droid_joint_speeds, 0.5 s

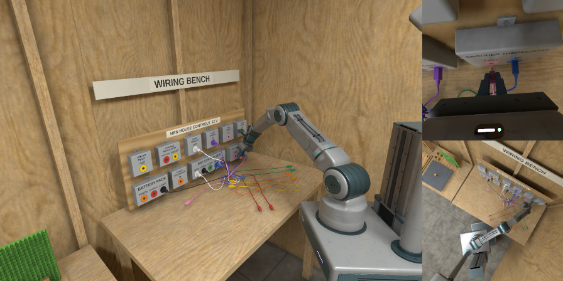R joints 65 57 -3 66 30 33 -48, 405 -675 78, 39 -33 -86, -64 -77 0, 12. Torso joints 519. Base. Camera 445 765 658, 9 -95 -31, -100 -8 -5

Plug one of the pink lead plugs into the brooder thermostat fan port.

[-0.03, 0.08, -0.03, -0.15, -0.02, 0.07, 0.06, 1.00, 0.000, 0.000, 0.000, 0.000]
